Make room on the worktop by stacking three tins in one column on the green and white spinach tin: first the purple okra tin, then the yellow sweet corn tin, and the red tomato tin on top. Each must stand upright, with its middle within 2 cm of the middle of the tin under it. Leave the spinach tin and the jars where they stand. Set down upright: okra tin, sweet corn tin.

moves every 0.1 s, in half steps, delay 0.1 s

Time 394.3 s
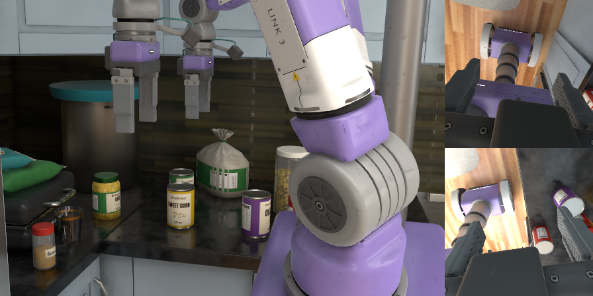C513 R486549559500600500520500598094e549470523 L466540468500600500520500598094e508468408

hold
R506502501500502500500
R514506501500506502500
R526512504501514502500
R537518507501522504500
R543520508501528504500
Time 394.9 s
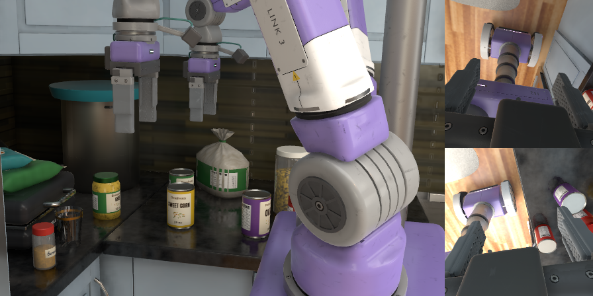C513 R492552560498600501530500595094e553469522 L466540468500600500520500598094e508468408

R544520506503532505500
R542520506503534505500
R539518507503536507500
R537518509503536505500
R537516507503534505500
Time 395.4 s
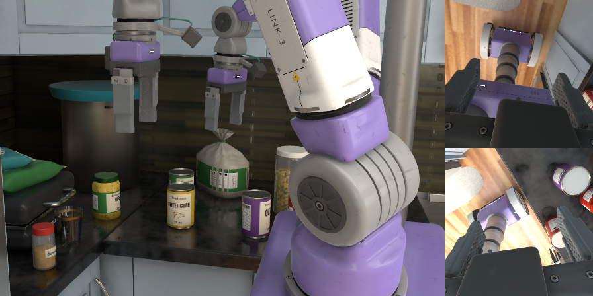C513 R503557562494600505559500581094e560468518 L466540468500600500520500598094e508468408

R535516506505534505500
R535516508505534503500
R535516508503534503500
R537516507503534503500
R539518507505534503500
